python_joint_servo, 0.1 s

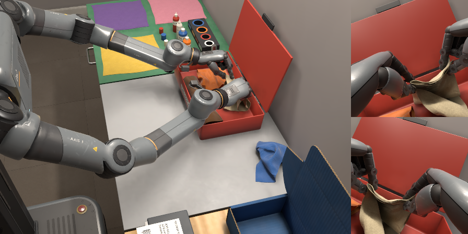R joints 49 15 -48 49 -32 -15 101, 798 19 95, 52 39 -76, 82 2 58, 0, tips 16 37 124, 24 52 125, 6 45 63, -14 43 56. L joints 46 36 -57 59 -38 -10 122, 793 118 92, 53 -36 -77, -82 -2 -57, 0, tips 14 -37 124, 24 -51 125, 6 -45 64, -14 -43 57. Torso joints 641. Base. Camera 300 -844 971, 20 67 -72, 96 -28 1
right.servo_j([0.847, 0.253, -0.844, 0.848, -0.564, -0.255, 1.767])
right.gripper.move(0.000)
right.move_thumb(0.016, 0.037, 0.124)
right.move_index(0.024, 0.052, 0.125)
right.move_middle(0.006, 0.045, 0.063)
right.move_ring(-0.014, 0.043, 0.056)
left.servo_j([0.803, 0.636, -0.991, 1.029, -0.656, -0.178, 2.134])
left.gripper.move(0.000)
left.move_thumb(0.014, -0.037, 0.124)
left.move_index(0.024, -0.051, 0.125)
left.move_middle(0.006, -0.045, 0.064)
left.move_ring(-0.014, -0.043, 0.057)
torso.move(0.641)
base.move(0.000, 0.000, 0.000)

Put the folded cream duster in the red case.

right.servo_j([0.854, 0.273, -0.887, 0.869, -0.496, -0.277, 1.748])
right.move_thumb(0.018, 0.051, 0.120)
right.move_index(0.023, 0.038, 0.120)
right.move_middle(0.006, 0.045, 0.064)
right.move_ring(-0.013, 0.042, 0.057)
left.servo_j([0.829, 0.663, -1.054, 1.043, -0.592, -0.181, 2.138])
left.move_thumb(0.018, -0.051, 0.120)
left.move_index(0.023, -0.038, 0.120)
